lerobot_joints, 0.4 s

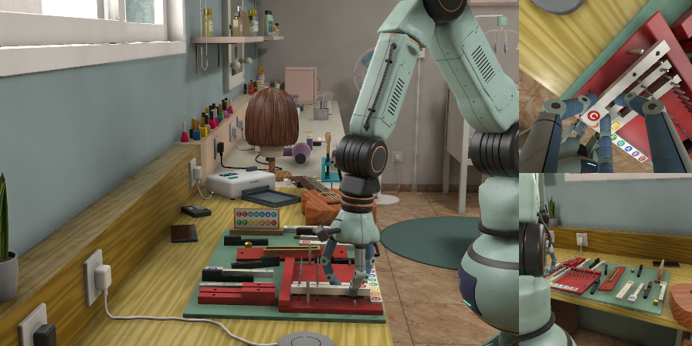R joints -36 19 125 -20 25 129, 305 229 53, 7 0 -100, 25 -97 2, 29, tips 0 -23 146, 19 12 147, -20 11 145. Torso joints 196. Base. Camera 371 1483 521, 8 -98 -20, -100 -8 -1
{"j1.pos": -35.9, "j2.pos": 19.0, "j3.pos": 125.5, "j4.pos": -20.1, "j5.pos": 24.9, "j6.pos": 128.7, "grip.pos": 21, "thumb_x.pos": 0.0, "thumb_y.pos": -22.6, "thumb_z.pos": 146.1, "index_x.pos": 19.4, "index_y.pos": 12.1, "index_z.pos": 146.8, "middle_x.pos": -19.6, "middle_y.pos": 11.3, "middle_z.pos": 145.4, "t1.pos": 196.2, "forward.pos": 0.0, "left.pos": 0.0, "turn_left.pos": 0.0}

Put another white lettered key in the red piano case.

{"j1.pos": -35.9, "j2.pos": 19.4, "j3.pos": 125.5, "j4.pos": -20.5, "j5.pos": 24.6, "j6.pos": 129.0, "grip.pos": 18, "thumb_x.pos": 0.0, "thumb_y.pos": -21.3, "thumb_z.pos": 146.1, "index_x.pos": 19.3, "index_y.pos": 11.7, "index_z.pos": 146.7, "middle_x.pos": -18.7, "middle_y.pos": 9.8, "middle_z.pos": 145.3, "t1.pos": 196.2, "forward.pos": 0.0, "left.pos": 0.0, "turn_left.pos": 0.0}
